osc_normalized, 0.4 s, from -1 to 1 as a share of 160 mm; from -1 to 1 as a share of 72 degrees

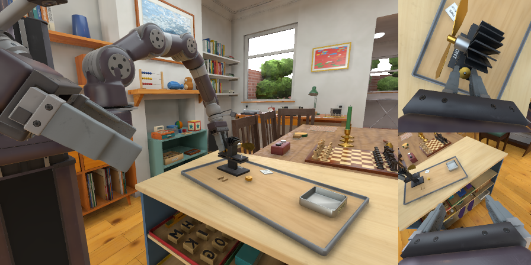R 371 53 277, 36 70 -62, 88 -47 -3, 94. L 124 642 98, 37 -8 -93, 1 -100 9, 26. Base. Camera 586 -56 326, -65 74 -18, 76 65 -3

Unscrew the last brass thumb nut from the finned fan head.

[0.000, 0.000, 0.000, 0.000, 0.000, 0.000, -1.00, -0.003, -0.002, 0.000, -0.243, 0.050, 0.602, 0.48, 0.000, 0.000, 0.000]
